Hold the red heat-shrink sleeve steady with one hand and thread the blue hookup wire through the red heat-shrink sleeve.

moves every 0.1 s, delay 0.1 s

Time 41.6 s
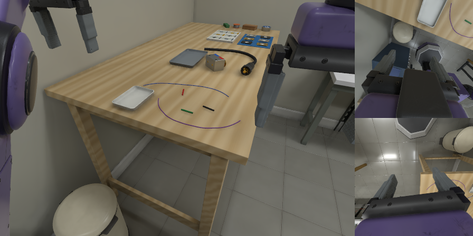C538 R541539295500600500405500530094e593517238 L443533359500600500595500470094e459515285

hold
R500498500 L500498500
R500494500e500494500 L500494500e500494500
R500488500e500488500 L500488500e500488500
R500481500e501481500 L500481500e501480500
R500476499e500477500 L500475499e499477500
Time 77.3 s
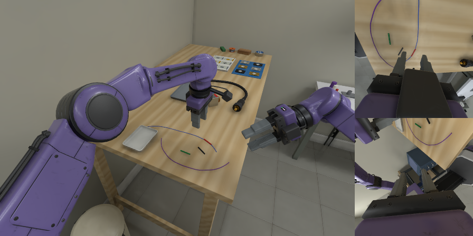C538 R551593345413548488549586490040e611574268 L523608385507599510556488582040e467546314

hold
hold
hold
hold
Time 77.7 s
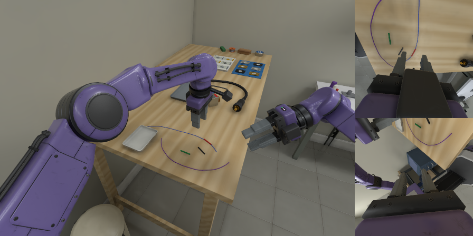C538 R551593345413548488550586490040e611574268 L522608385507599510556488582040e467546314

hold
hold
hold
hold
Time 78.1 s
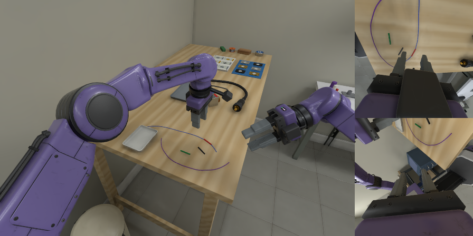C538 R551593344413548488550586490040e611574268 L522609384507599510556488582040e467546314

done
